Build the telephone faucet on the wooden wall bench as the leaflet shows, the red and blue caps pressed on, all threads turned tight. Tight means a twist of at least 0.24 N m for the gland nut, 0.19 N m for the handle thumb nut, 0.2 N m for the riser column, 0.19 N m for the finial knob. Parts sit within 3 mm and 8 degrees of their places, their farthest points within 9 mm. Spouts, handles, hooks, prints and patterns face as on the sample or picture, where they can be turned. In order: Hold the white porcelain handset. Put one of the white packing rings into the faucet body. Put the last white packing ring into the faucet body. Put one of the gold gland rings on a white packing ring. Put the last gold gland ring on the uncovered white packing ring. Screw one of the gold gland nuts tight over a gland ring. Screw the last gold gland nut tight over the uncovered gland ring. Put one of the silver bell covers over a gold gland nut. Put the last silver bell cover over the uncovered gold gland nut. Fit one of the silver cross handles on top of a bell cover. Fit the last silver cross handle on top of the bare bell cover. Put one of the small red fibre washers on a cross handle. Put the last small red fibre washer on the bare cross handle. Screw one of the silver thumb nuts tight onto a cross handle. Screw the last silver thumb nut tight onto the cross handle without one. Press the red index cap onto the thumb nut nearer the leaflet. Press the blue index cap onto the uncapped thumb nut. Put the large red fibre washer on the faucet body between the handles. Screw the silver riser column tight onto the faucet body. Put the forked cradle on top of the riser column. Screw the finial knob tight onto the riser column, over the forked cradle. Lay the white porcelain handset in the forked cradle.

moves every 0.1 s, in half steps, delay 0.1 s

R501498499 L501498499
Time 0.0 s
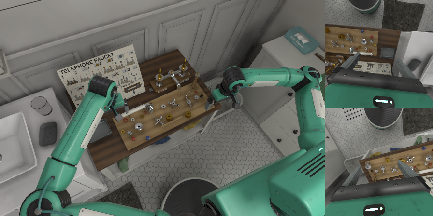C562 R577711370500600500409500459110e668673384 L458696343500600501409500459110e432653253

B503501500
B511505499
B522509498
B532513497
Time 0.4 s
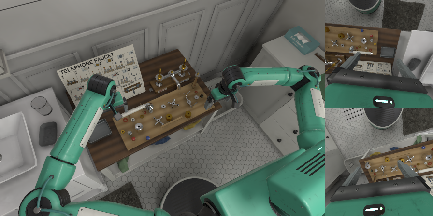C562 R575711372500600500409500459110e666673386 L456695345500600501409500459110e431653255

B541517496
B546519495
L501498496 B548520495
B547519496
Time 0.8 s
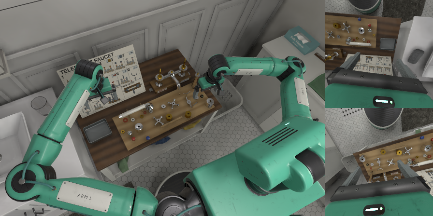C562 R561711387500600500408500460110e655673398 L442696362500600500408500460110e417653270

B544518496
B538515496
B531513497
B521509498
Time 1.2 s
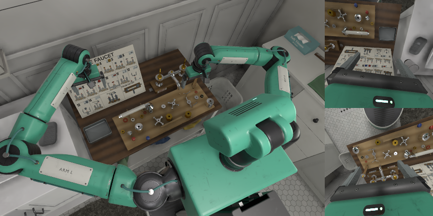C562 R547711402500600500408500461110e639673414 L428696378500600500408500461110e400653289

B510504499
hold
hold
hold
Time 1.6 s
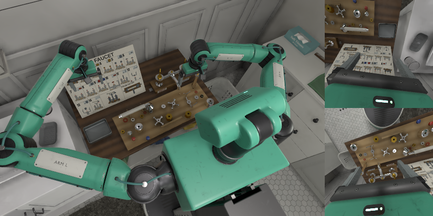C562 R546711404500600500408500462110e638673415 L426695380500600501408500462110e398653291

hold
hold
R500500500
hold
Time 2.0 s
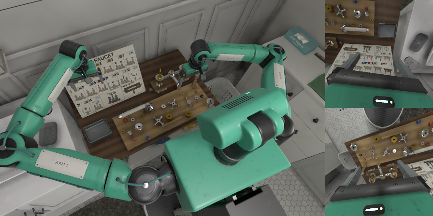C562 R546711404500600500408500462110e638673415 L426696380500600500408500461110e398653291

hold
hold
L513512501500496500460
L527528503500490500460
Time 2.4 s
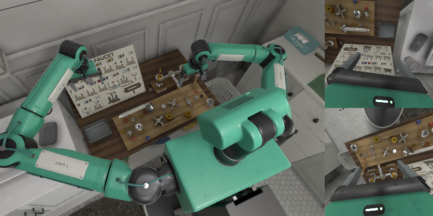C562 R546711404500600500408500462110e638673415 L427697380500600500408500460110e398653292

L547550505500468500460
L563568506500444500460
L570578507500430500467
L574582508500424500500
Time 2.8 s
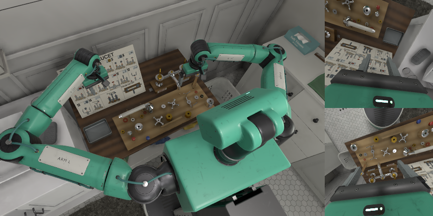C562 R546711404500600500408500462110e638673415 L438709381500600500424500435039e399656295

L574582508501422501500e513520548
L574582508501422501500
L572580507500422500500
L571580508500422500500
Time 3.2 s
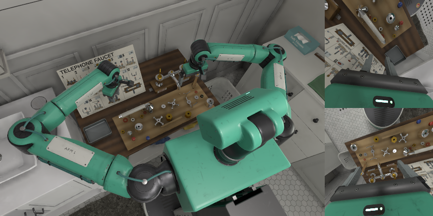C562 R546711404500600500408500462110e638673415 L456730384499600500481500402037e403664308

L571580508500422500500
L571582508501424499500
L570580507503432500500
L565574506501446501500
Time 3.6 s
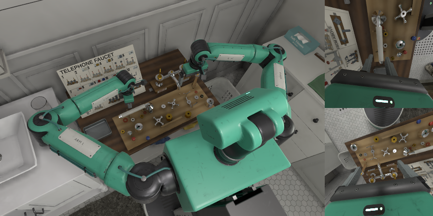C562 R546711404500600500408500462110e638673415 L469747386500600500531500405037e407671317

L545558504500468500500e527530539
L526540502e516522521
L508516500e507514507
L503504497e501506501
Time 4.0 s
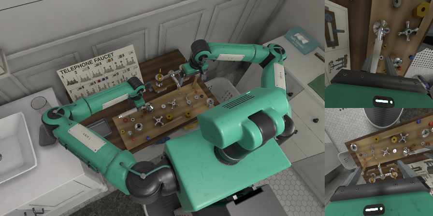C562 R546711404500600500408500462110e638673415 L478758387500600499550499413037e412679325

Le502496504
hold
hold
hold
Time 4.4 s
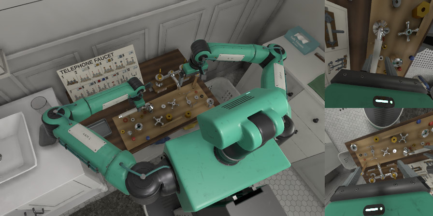C562 R546711404500600500408500462110e638673415 L478758387500600500550500413037e413679326

hold
L500498497
L498496496
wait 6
L500504500
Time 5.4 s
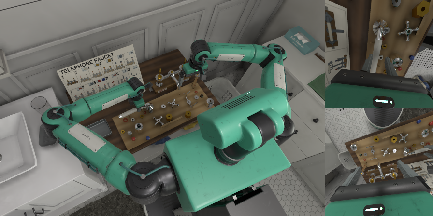C562 R546711404500600500408500462110e638673415 L478758387500600500550500413037e412679325

L500512503
L499524507501500501500
L498534509
L499536507
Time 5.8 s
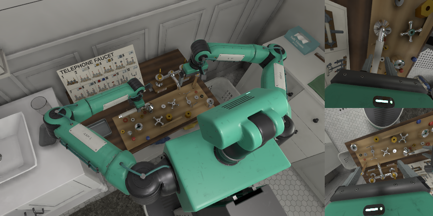C562 R546711404500600500408500462110e638673415 L478762388500600500550500413037e413680326

L500532503
L501522499
L500512497
hold
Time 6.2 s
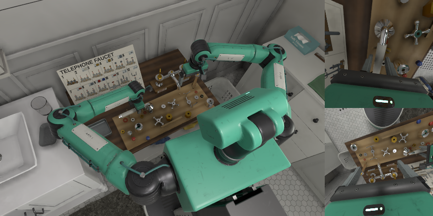C562 R546711404500600500408500462110e638673415 L477769389500600500550500413037e415684327

L501500499
hold
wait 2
L500498497500500500463
hold
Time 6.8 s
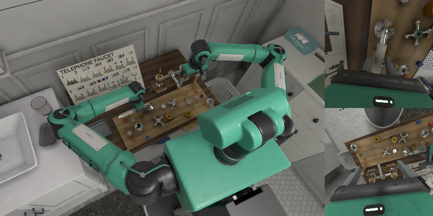C562 R546711404500600500408500462110e638673415 L477769389500600500550500413037e415684327

hold
hold
L501492499
L501482499
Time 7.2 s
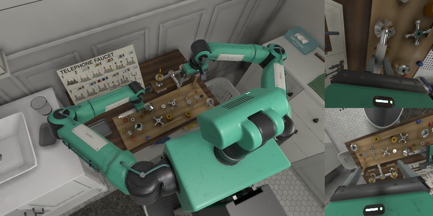C562 R546711404500600500408500462110e638673415 L477769389500600500550500413023e415684327

L497458497
L490434493
L475420485
L454422474
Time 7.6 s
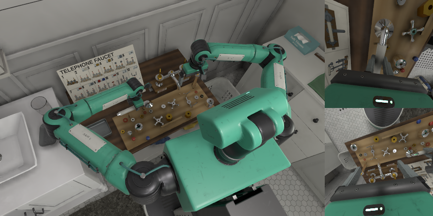C562 R546711404500600500408500462110e638673415 L476759388499600500549500413023e413680325

L436430466
L426438459
L423444459
L423446459e470468426
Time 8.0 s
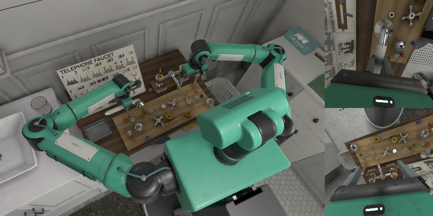C562 R546711404500600500408500462110e638673415 L461744381500600500550501413023e404672312

L423446459e473468423
L423446459e477476422
L425446458e481484423
L423444459e487482426
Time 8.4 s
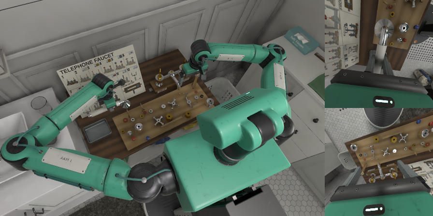C562 R546711404500600500408500462110e638672415 L441731371500600500549501413023e397665289

L425446458500498500500e492482430
L423444459
L425444461
L425446461
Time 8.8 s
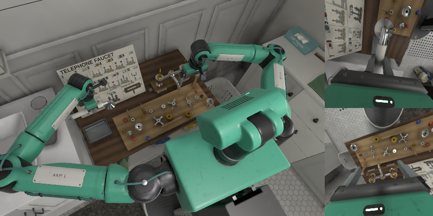C562 R546711404500600500408500462110e638673415 L424720362500600501550501413023e395662272

L423446459
L423444459
L428444460500500500500
L429446462
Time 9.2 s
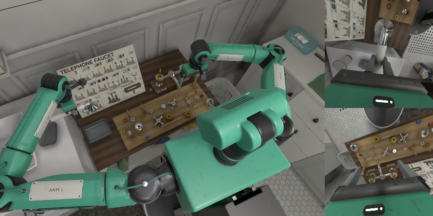C562 R546711404500600500408500462110e638673415 L408710354500600501550501413023e396661263

L442456468
L461470477
L481482488
L496490496
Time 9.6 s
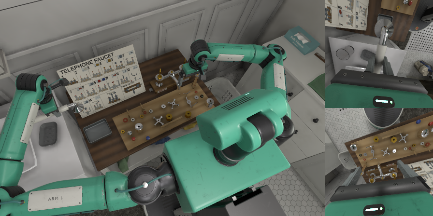C562 R546711404500600500408500462110e638673415 L396702348500600501550500413023e397661256

hold
hold
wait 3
L507494501
hold
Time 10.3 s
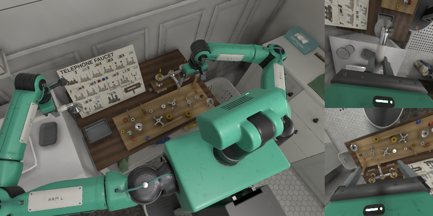C562 R546711404500600500408500462110e638673415 L396702348500600500550500413023e397661255

hold
hold
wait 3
R493512496500498500460 L504496498
R480526492500496500460
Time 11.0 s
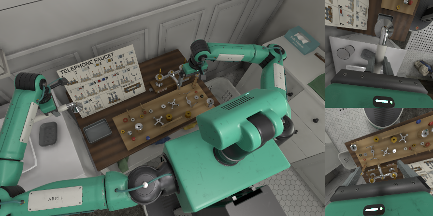C562 R546711404500600500408500461110e637673416 L396701348500600500550500413023e397661256

R463548487500490500460
R447566484500480500460
R439576484500474500465
R436580481500472503500
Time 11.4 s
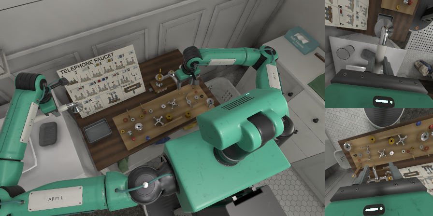C562 R536724401501600500413501451038e625681417 L396702348500600500550500413023e397661255

R436580481500472503500
R436578481501472501500
R436580481501472501500
R436580481499472501500
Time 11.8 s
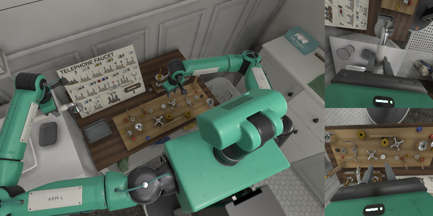C562 R520742397501600500425501434035e610690416 L396701348500600500550500413023e397661255

R436578481499472501500
R437578483501472501500
R438578481501476501500
R443572482500482503500
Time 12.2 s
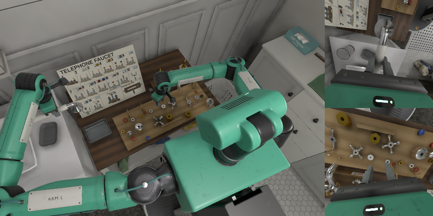C562 R507758394501600500439500421035e599696414 L396702348500600500550500413023e397661256

R461556489500490503500
R481538494
R494516497
hold
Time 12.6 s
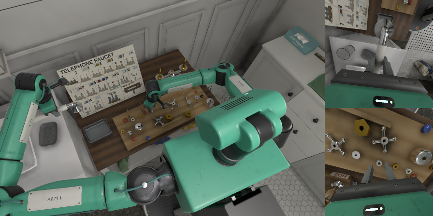C562 R498771392500600500446500416035e589702410 L396702348500600500550500413023e397661256

hold
hold
R503498500
hold
R506498500
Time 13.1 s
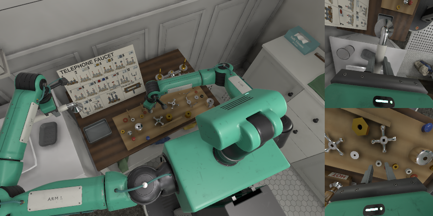C562 R498772391500600500446500416035e589703410 L396702348500600500550500413023e397661256

R506496500
R504496498
hold
hold
hold
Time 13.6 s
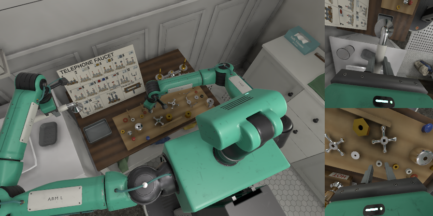C562 R498772392500600500446500416035e590702410 L396702348500600500550500413023e397661256

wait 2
R500506500
R497514503
R496526504
R496536504
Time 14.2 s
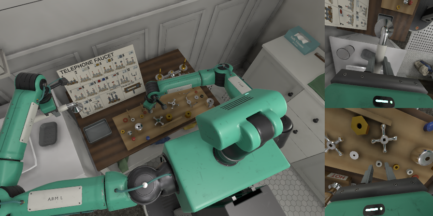C562 R497774392500600500446500416035e589703409 L396701348500600500550500413023e397661256

R499532501
R500524500
R501516499
R503510500
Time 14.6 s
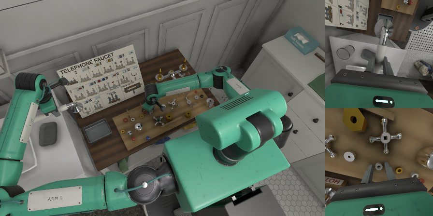C562 R497781393500600500446500416035e588706408 L396701348500600500550500413023e397661256

R503504500
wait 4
R503502497
R503504497
hold
hold
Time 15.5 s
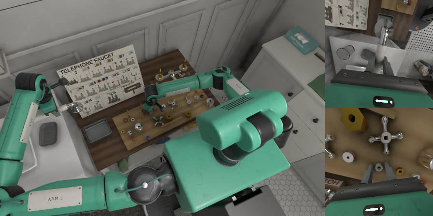C562 R497782393500600501446501416035e588707407 L396701348500600500550500413023e397661256

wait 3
R503500497
R503496497
hold
R503496500500500500500
hold
hold
R503498500500500500465
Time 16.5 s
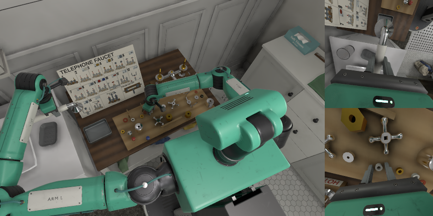C562 R497782393500600500446500416035e588707407 L396701348500600500550500413023e397661256

hold
hold
hold
R501496499
R501484499
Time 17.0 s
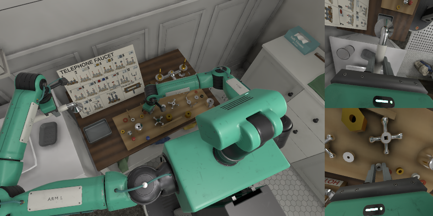C562 R497782393500600500446500416020e588707407 L396701348500600500550500413023e397661256

R504468501
R506444511
R508422521
R511412538
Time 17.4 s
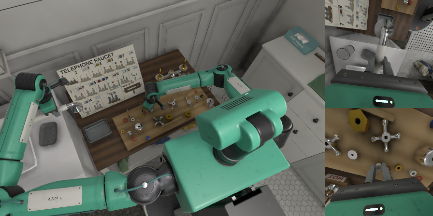C562 R497775394500600500446500416020e589703409 L396702348500600500550500413023e397661256

R516416556
R518422571
R520432581
R520436584
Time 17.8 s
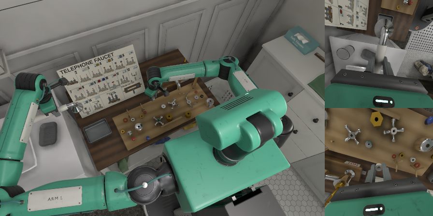C562 R500757406500600500446500416020e593692414 L396702348500600500550500413023e397661256

R522436585
R522436583
R522436583
R522436583
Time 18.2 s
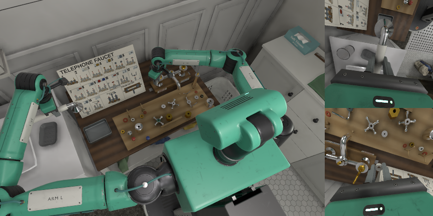C562 R504743425500600500446500416020e598683417 L396702348500600500550500413023e397661255

R520442576
R516456556
R511472535
R508486515
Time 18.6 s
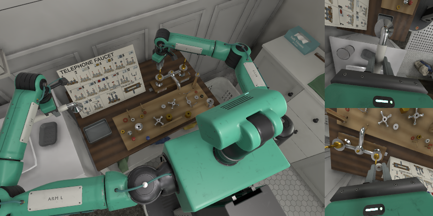C562 R507730441500600500446500416020e599676418 L396701348500600500550500413023e397661255

R504494504
hold
hold
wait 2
R503498497
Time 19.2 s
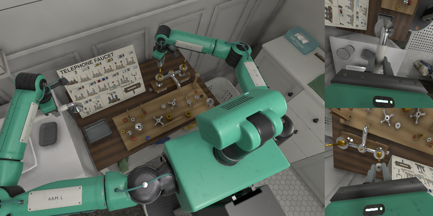C562 R508729443500600500446500416020e599675418 L396701348500600500550500413023e397661255

hold
R503498497
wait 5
R504504498
R506514497
R506526497
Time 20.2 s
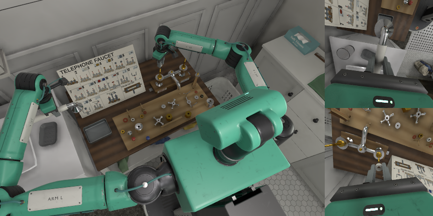C562 R508730443500600500446500416020e599675418 L396701348500600500550500413023e397661255

R506534497
R504540496
R503542497500500503500
R503542500
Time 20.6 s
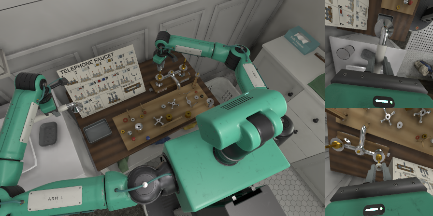C562 R508738443500600500446500416020e600679418 L396701348500600500550500413023e397661255

R504542498
R503540497
R501542499
R503550497e488534492
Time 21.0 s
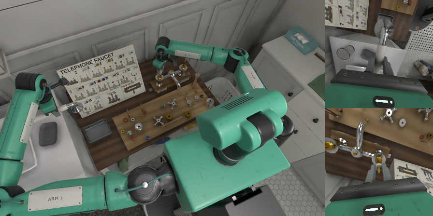C562 R508746443499600500446500416020e600683417 L396701348500600501550501413023e397661255

R504554498
R503550497
R503542497
R503538497
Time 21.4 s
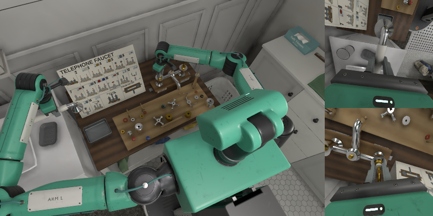C562 R508755443499600500446500416020e599688416 L396702348500600500550500413023e397661256

R503536497
R503542497
R503548497
hold
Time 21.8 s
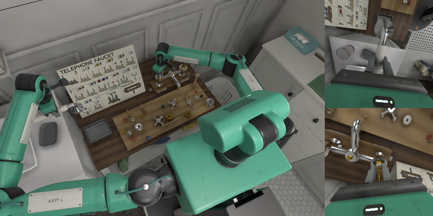C562 R508756443499600501446500416020e598689415 L397701347500600501550501413023e397661256

hold
hold
hold
R503536497
R503524497
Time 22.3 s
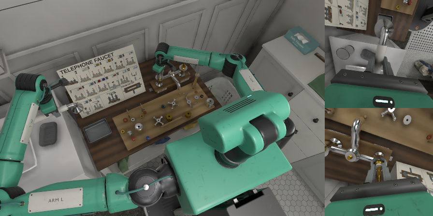C562 R508756443499600501446500416020e598690415 L397701348500600501550501413023e397661256

R503510497
R503500497
R503496497
hold
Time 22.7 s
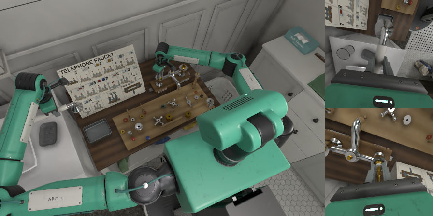C562 R508756443500600500446500416020e599689416 L396702348500600500550500413023e397661256

hold
hold
hold
R501496499500500500513
